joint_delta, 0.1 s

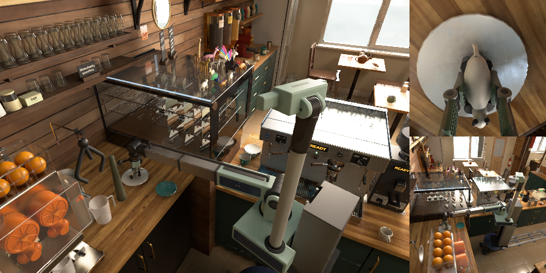R joints -15 87 205 220 2 -78 -56, 938 247 40, 15 8 -99, 94 -33 12, 29. Torso joints 714. Base. Camera -276 872 1204, 56 -61 -56, -74 -68 0

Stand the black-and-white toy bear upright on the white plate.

R500495500500499505505471
